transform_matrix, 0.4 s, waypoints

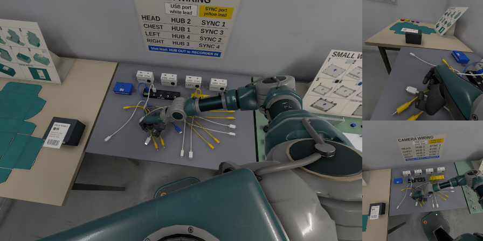R 397 41 34, -31 34 -89, 72 69 1, 12, tips 18 28 107, 17 65 108, 7 44 74, -10 41 66, -22 39 60. Base. Head -18 65. Camera 110 -22 741, 39 -13 -91, -31 -95 0
matrix: -0.620 0.719 -0.314 0.397 0.634 0.695 0.340 0.041 0.463 0.012 -0.886 0.034; gripper: 0.012; thumb: 0.018 0.028 0.107; index: 0.017 0.065 0.108; middle: 0.007 0.044 0.074; ring: -0.010 0.041 0.066; little: -0.022 0.039 0.060
base: 0.000 0.000 0.000
head: -0.316 1.142

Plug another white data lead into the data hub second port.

matrix: -0.635 0.711 -0.302 0.386 0.638 0.703 0.314 0.051 0.436 0.006 -0.900 0.018; thumb: 0.018 0.027 0.107; index: 0.017 0.065 0.107; ring: -0.010 0.041 0.065; little: -0.021 0.040 0.059
